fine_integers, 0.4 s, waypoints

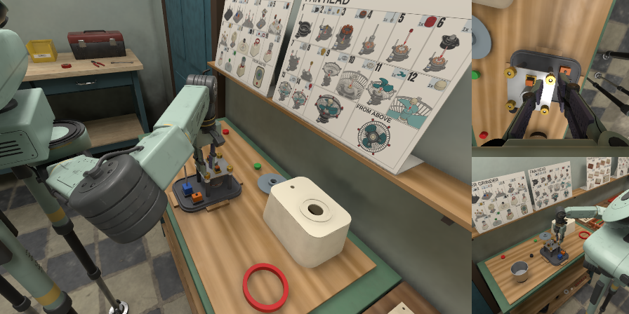R 573 -37 159, 1 0 -100, -98 -18 0, 26. Base. Camera 365 -591 615, 40 71 -58, 88 -47 3
57302,-3735,15898,-24107,20125,-94,2586,0,0,0

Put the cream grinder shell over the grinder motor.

58024,-5106,16165,-24024,20234,-66,6586,1,-12,-1
